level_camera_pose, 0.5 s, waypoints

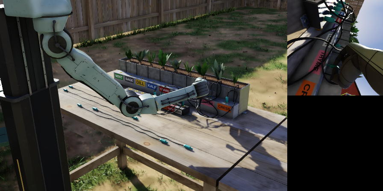R 347 652 1604, 75 41 51, -54 -7 84, 1, tips 22 41 128, 25 66 131, 8 55 75, -14 52 66. Base. Camera 760, -1 38 92, 100 3 0
R587663651575541551446493584001t500500500i500500500m500500500r500500500 B500500500

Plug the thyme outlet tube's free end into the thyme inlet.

R587664651575541551446493584000t502515493i502486491m500500499r500500501
